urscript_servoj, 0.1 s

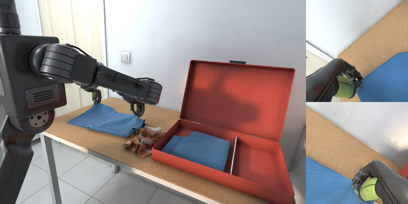R joints 65 32 -87 94 27 -72 84, 560 -133 61, 5 0 -100, 98 -20 5, 0, tips 18 48 120, 22 59 126, 4 54 124, -13 52 122, -27 53 109. L joints 58 43 -75 86 36 -54 54, 596 233 57, 5 1 -100, -100 0 -5, 0, tips 17 -48 121, 24 -58 126, 4 -54 124, -13 -50 122, -27 -52 109. Torso joints 468. Base. Camera -297 -704 501, 84 44 -33, 48 -88 4
servoj([1.1291, 0.5664, -1.5269, 1.6319, 0.4774, -1.2591, 1.4728]) # right
rq_move(255) # right
set_thumb([0.018, 0.048, 0.120]) # right
set_index([0.022, 0.059, 0.126]) # right
set_middle([0.004, 0.054, 0.124]) # right
set_ring([-0.013, 0.052, 0.122]) # right
set_little([-0.027, 0.053, 0.109]) # right
servoj([1.0172, 0.7547, -1.3103, 1.4974, 0.6229, -0.9340, 0.9474]) # left
rq_move(255) # left
set_thumb([0.017, -0.048, 0.121]) # left
set_index([0.024, -0.058, 0.126]) # left
set_middle([0.004, -0.054, 0.124]) # left
set_ring([-0.013, -0.050, 0.122]) # left
set_little([-0.027, -0.052, 0.109]) # left
set_torso([0.468])
set_base([0.000, 0.000, 0.0000])

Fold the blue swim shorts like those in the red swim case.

servoj([1.1143, 0.5360, -1.5268, 1.5600, 0.4656, -1.2172, 1.4608]) # right
set_thumb([0.018, 0.064, 0.112]) # right
set_index([0.020, 0.042, 0.119]) # right
set_middle([0.005, 0.049, 0.122]) # right
set_little([-0.027, 0.054, 0.109]) # right
servoj([1.0065, 0.7216, -1.3089, 1.4298, 0.6123, -0.8964, 0.9404]) # left
set_thumb([0.018, -0.066, 0.112]) # left
set_index([0.020, -0.040, 0.118]) # left
set_middle([0.005, -0.048, 0.121]) # left
set_little([-0.027, -0.051, 0.109]) # left
set_base([0.000, 0.000, -0.0002])
